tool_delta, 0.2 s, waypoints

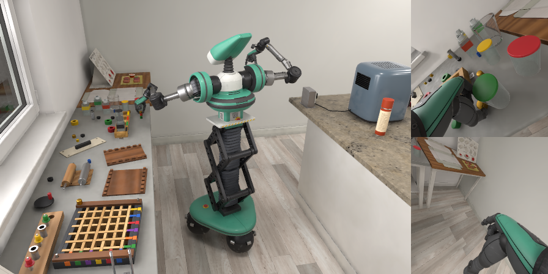R 354 631 2525, -1 100 0, -62 -1 79, 72, tips 15 -12 123, 15 105 124, 7 44 75, -10 40 66, -21 39 60. L -509 945 2350, -1 100 0, 99 1 15, 9, tips 15 -29 124, 15 -63 126, 6 -44 69, -10 -40 61, -21 -39 55. Base. Camera 962, 0 44 90, 100 1 0

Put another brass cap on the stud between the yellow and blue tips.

R500500500500500500499t500500500i500500501m500500500r500500500l500499501 L500500493500500500491t500492498i501509498m500500498r500500498l500500499 B500500500
